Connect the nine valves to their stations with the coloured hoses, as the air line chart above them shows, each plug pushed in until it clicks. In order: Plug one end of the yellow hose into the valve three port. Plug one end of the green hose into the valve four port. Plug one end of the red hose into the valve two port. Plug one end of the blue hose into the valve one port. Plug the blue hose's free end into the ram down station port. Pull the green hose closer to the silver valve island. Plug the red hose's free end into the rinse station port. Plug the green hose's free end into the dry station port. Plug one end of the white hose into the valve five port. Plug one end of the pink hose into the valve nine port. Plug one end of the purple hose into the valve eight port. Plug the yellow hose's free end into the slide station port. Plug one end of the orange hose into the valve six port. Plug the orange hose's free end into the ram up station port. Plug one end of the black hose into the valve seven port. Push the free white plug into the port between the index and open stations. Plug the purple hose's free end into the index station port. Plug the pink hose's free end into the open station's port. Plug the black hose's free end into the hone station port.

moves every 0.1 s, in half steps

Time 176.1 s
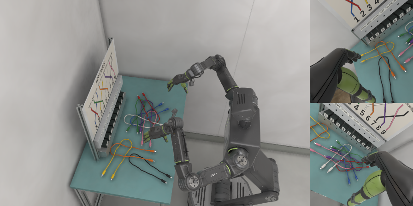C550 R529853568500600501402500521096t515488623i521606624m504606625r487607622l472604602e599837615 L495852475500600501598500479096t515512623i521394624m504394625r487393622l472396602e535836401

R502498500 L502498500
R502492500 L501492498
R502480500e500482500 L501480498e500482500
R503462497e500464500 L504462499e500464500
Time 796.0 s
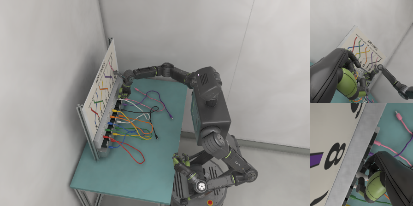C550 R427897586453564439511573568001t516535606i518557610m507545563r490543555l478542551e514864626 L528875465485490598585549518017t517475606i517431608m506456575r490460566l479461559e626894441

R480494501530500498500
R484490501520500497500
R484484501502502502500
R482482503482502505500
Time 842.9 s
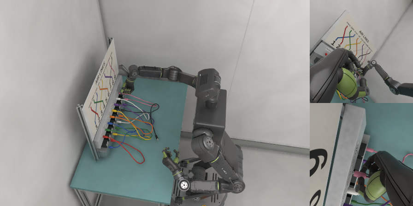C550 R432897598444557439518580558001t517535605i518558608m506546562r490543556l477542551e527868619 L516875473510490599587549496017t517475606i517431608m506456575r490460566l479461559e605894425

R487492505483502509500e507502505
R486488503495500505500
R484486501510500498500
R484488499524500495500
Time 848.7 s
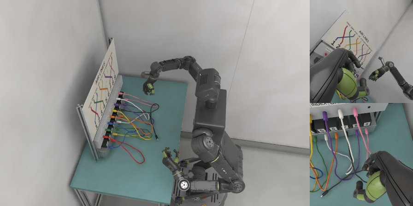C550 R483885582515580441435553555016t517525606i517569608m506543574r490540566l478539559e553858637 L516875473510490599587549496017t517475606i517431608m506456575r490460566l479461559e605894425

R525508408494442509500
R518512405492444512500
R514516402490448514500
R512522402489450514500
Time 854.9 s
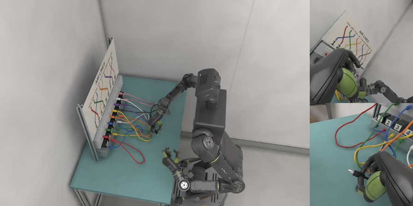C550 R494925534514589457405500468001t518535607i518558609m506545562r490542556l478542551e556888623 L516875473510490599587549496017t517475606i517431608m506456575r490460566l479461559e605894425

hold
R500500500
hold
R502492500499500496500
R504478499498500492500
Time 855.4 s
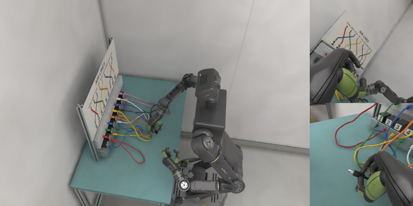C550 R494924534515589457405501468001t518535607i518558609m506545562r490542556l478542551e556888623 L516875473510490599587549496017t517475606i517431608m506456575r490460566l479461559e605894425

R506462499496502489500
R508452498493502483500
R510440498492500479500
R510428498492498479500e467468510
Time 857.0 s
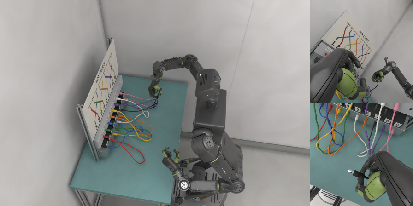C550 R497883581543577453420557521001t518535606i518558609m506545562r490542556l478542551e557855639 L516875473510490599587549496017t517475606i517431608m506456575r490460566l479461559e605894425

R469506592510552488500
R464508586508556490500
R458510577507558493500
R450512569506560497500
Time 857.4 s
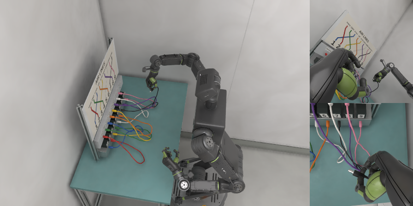C550 R489885600527577442441561553001t518535606i518558609m506545562r490542556l478542551e560853640 L516875473510490599587549496017t517475606i517431608m506456575r490460566l479461559e605894425

R442514556502560500500
R435516541496560503500
R429518524493558505500
R423520511491558506500e465514486
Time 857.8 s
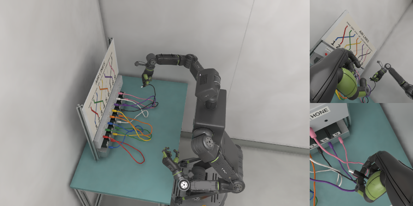C550 R474888610498576435470562573001t518535606i518558609m506545562r490542556l478542551e555856639 L516875473510490599587549496017t517475606i517431608m506456575r490460566l479461559e605894425

R421520503487556507500
R422518499485554509500
R430520497486550511500
R438516496486544511500
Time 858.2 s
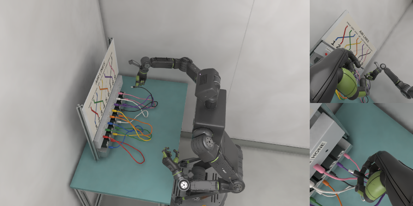C550 R458893610470569434493568573001t518535606i518558609m506545562r490542556l478542551e547860635 L516875473510490599587549496017t517475606i517431608m506456575r490460566l479461559e605894425

R448514496485538509500
R456512496487532507500
R465508497491526506500
R471506497493520503500
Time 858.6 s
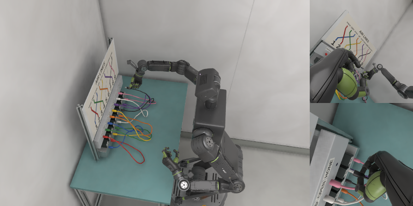C550 R445896610447559439509575565001t518535606i518558609m506545562r490542556l478542551e543864631 L516875473510490599587549496017t517475606i517431608m506456575r490460566l479461559e605894425

R481504498494514503500
hold
hold
hold
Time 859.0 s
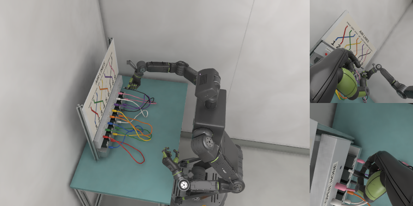C550 R442896610443557441512577563001t518535606i518558609m506545562r490542556l478542551e541865630 L516875473510490599587549496017t517475606i517431608m506456575r490460566l479461559e605894425

hold
hold
hold
R502496498
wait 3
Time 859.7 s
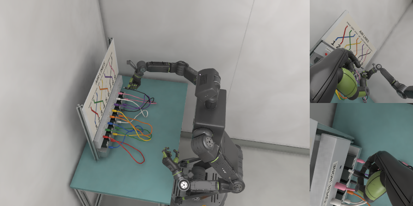C550 R443896610443557441512577563001t518535606i518558609m506545562r490542556l478542551e541865630 L516875473510490599587549496017t517475606i517431608m506456575r490460566l479461559e605894425

R494500501499496496500
R488500502498494492500
R484500501498492490500
R484500501500490490500
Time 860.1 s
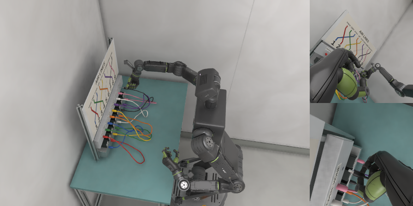C550 R440897610449559437513577562001t518535606i518558609m506545562r490542556l478542551e537864628 L516875473510490599587549496017t517475606i517431608m506456575r490460566l479461559e605894425

R486498501498490492500
R490498500498492492500
R494498501
R498498498
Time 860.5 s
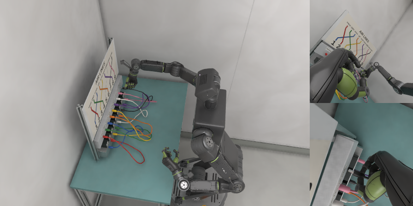C550 R438897610455561435514577563001t518535606i518558609m506545562r490542556l478542551e532862626 L516875473510490599587549496017t517475606i517431608m506456575r490460566l479461559e605894425

hold
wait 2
R500496500
R498496500
R494496501
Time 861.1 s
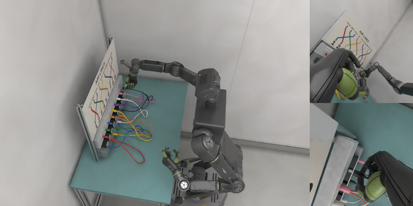C550 R438897611455561435514577563001t518535606i518558609m506545562r490542556l478542551e532862625 L516875473510490599587549496017t517475606i517431608m506456575r490460566l479461559e605894425

R492496502
R492498500
R494498499
hold
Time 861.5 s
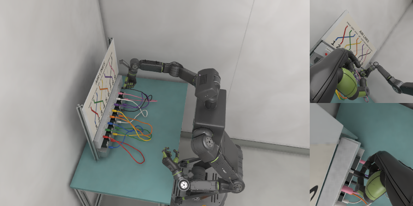C550 R437897611455561435514577563001t518535606i518558609m506545562r490542556l478542551e530862624 L516875473510490599587549496017t517475606i517431608m506456575r490460566l479461559e605894425

hold
R496500499501500504500
R492500500499502506500
R488498502493502507500
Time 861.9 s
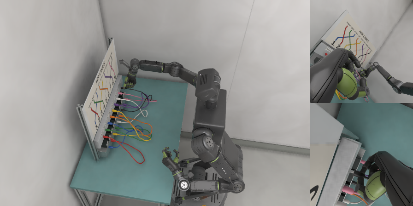C550 R436897611453560435512577562001t518535606i518558609m506545562r490542556l478542551e531862624 L516875473510490599587549496017t517475606i517431608m506456575r490460566l479461559e605894425

R486498503487502509500
R484496501481502508500
R486494501481502506500
R486490501494500503500
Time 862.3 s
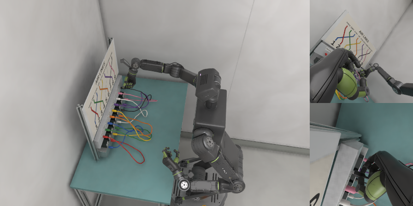C550 R435897611450550429510584553001t517536606i518558609m506545562r490542556l478542551e531864624 L516875473511490599587549496017t517475606i517431608m506456575r490460566l479461559e605894425

R484488499510500500500
R483490497524500497500
R483492497534500497500
R481496496536500497500e480480492 L496500499
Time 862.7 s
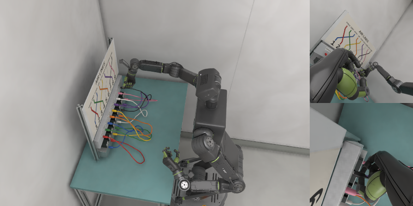C550 R434896612452559436512577562001t516536606i518558609m506545562r490542556l478542551e529862623 L517875473511490599587549496017t517475606i517431608m506456575r490460566l479461559e605894425

R481498496536500495500e478476490
R481496498530500496500e479484488
R485490497520498498500
R484486499500498502500
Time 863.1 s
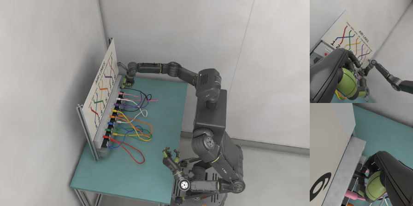C550 R433897612454575452515559579001t516536606i518559609m506545562r490542556l478542551e526859622 L517875473511490599587549496017t517475606i517431608m506456575r490460566l479461559e605894425

R482484499483500505500
R480488500471500508500
R480490500465498511500
R482492499463498511500
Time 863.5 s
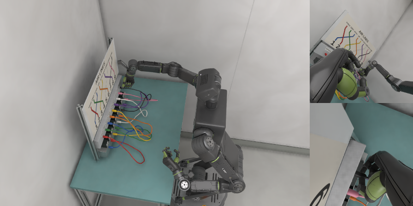C550 R433896612452564439513573567001t515536606i518559609m506545562r490542556l478542551e527861622 L517875474511490599587549496017t517475606i517431608m506456575r490460566l479461559e605894425

R480494500465498511500
R480490500475500509500
R477486498
R477484498505498503500
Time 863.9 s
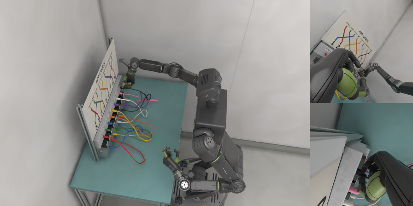C550 R432896612450551430511584553001t514537606i518559609m506545562r490542556l478542551e528862622 L517875474511490599587549496017t517475606i517431608m506456575r490460566l479461559e605894425

R479484498516498501500
R485488497519500502500
R493494497515502503500i507472478r500501500
R499500496509504504500
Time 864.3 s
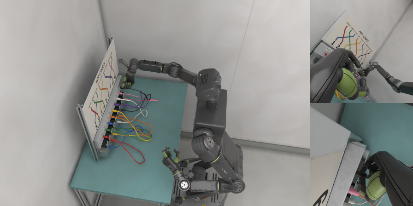C550 R432896612450559436512578562000t514537606i518560610m506545562r490542556l478542551e529862623 L516875473510490599587549496017t517475606i517431608m506456575r490460566l479461559e605894425

R505504495503504506500
R506504497501504506500
hold
R504502497
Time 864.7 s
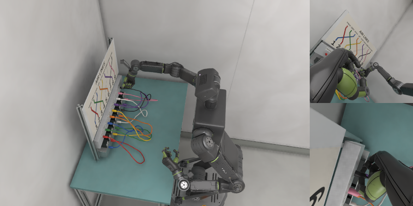C550 R433897612446558439511577563001t516536606i518559609m506545562r490543556l478542551e532863625 L516875473510490599587549496017t517475606i517431608m506456575r490460566l479461559e605894426

hold
hold
Rt502514492i503484491
Rt499500500i500499500
Rt500498500i500502500
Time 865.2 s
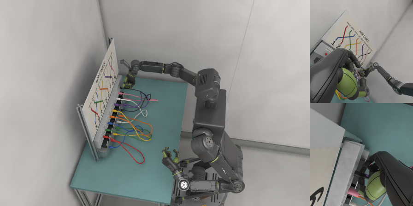C550 R433897612446558439511577563002t516536606i519559609m506545562r490543556l478542551e532863625 L516875473510490599587549496017t517475606i517431608m506456575r490460566l479461559e605894426

Rt500496500i499504500
Rt500491500i498510499m500499503r500499502l500499501
Rt500488501i498511498m500499506r500499504l501498505
Rt500491501i499506498l500499503
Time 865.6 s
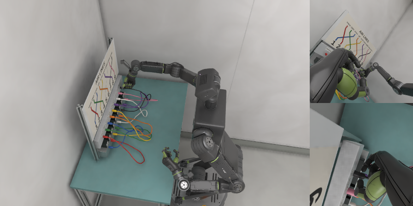C550 R433897612446558439511577563011t516529606i517566609m506544564r490542557l478542552e532864625 L516875473510490599587549496017t517475606i517431608m506456575r490460566l479461559e605894426

Rt501498500i500501499m500500506r500499506l501498505
Rm500500506l501499504
Rr500499505
Rm500500503r500500502
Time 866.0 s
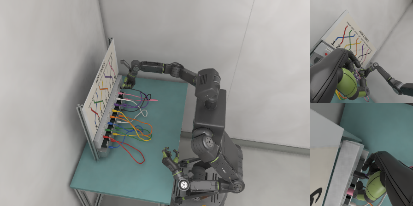C550 R433897612446558439511577563017t517524606i517569608m506544573r490541564l479539558e532864625 L516875473510490599587549496017t517475606i517431608m506456575r490460566l479461559e605894425

Rr500500502l500500501
R505494503500496500500r500500501l500500501
R510486510498490502500
R519480517496484503500
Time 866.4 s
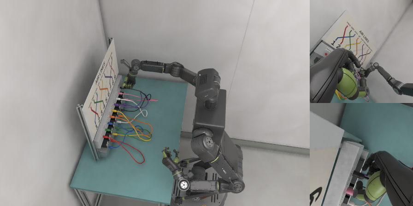C550 R434896612448557437508577563017t517525606i517569608m506544574r490541566l479539559e533863626 L516875473510490599587549496017t517475606i517431608m506456575r490460566l479461559e605894425

R530476519495476505500
R541476512495468505500e531490523
R552478506493462507500e540490527
R559480501494456509500
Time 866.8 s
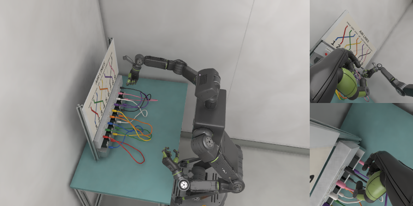C550 R443891615461552424492580559017t517525606i517569608m506544574r490540566l479539559e539861630 L516875474510490599587549496017t517475606i517431608m506456575r490460566l479461559e605894425

R565482498496448511500
R568482495497442515500
R566482493498442519500
R566484491500442520500
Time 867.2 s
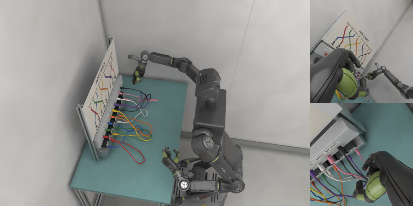C550 R458888614490548413461579547017t517525606i517569608m506544574r490540566l479539559e548861635 L516875474510490599587549496017t517475606i517431608m506456575r490460566l479461559e605894425

R564484492500440522500
R562484492501440524500
R562486492503442528500
R559486491504444530500
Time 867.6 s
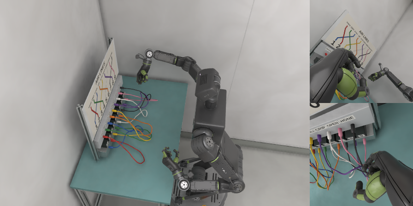C550 R473885613520550415431568524017t517525606i517569608m506544574r490540566l479539559e555861637 L516875474510490599587549496017t517475606i517431608m506456575r490460566l479461559e605894425

R560486493504444530500
R558486493504444530500
R556488493504444532500
R556490495506444531500
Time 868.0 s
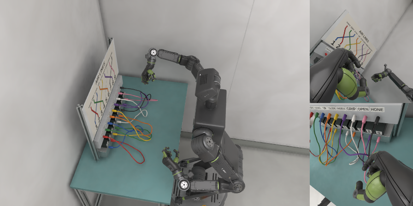C550 R487883612540559430414550492017t517525606i517569608m506544574r490540566l479539559e561861639 L516875474510490599587549496017t517475606i517431608m506456575r490460566l479461559e605894425

R557488497506446531500
R557488497504448530500e530486508
R551492498503454526500e530482508
R543492500502460522500
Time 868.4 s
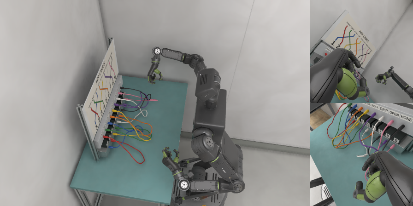C550 R499881613549571450414531460017t517525606i517569608m506544574r490540566l479539559e568858641 L516875474510490599587549496017t517475606i517431608m506456575r490460566l479461559e605894425

R537494501503466516500
R531494500503472514500
R522496500500478510500
R514496497499486506500
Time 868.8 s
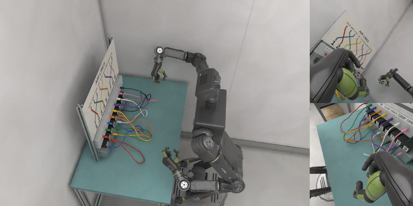C550 R506881614550577462422522442017t517525606i517569608m506544574r490540566l479539559e572856641 L516875474510490599587549496017t517475606i517431608m506456575r490460566l479461559e605894425

hold
R500498498
hold
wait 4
R497498496
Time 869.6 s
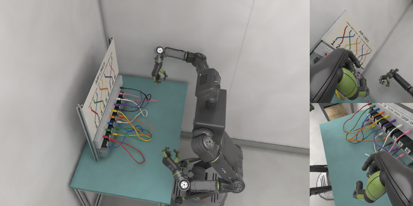C550 R507880614551578463423521440017t517525606i517569608m506544574r490540566l479539559e572856641 L516875474510490599587549496017t517475606i517431608m506456575r490460566l479461559e605894425

hold
hold
hold
hold
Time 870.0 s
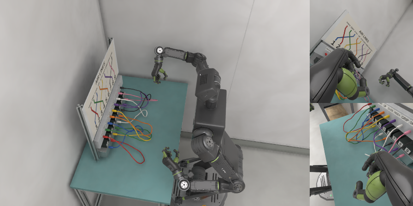C550 R507880613551578463423521440017t517525606i517569608m506544574r490540566l479539559e572856641 L516875474510490599587549496017t517475606i517431608m506456575r490460566l479461559e605894425

hold
hold
hold
hold
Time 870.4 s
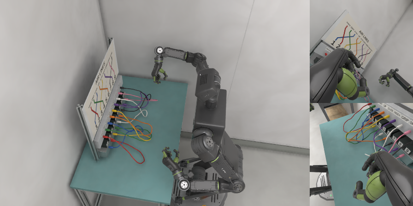C550 R507880613551578463423521440017t517525606i517569608m506544574r490540566l479539559e572856641 L516875474510490599587549496017t517475606i517431608m506456575r490460566l479461559e605894425

done
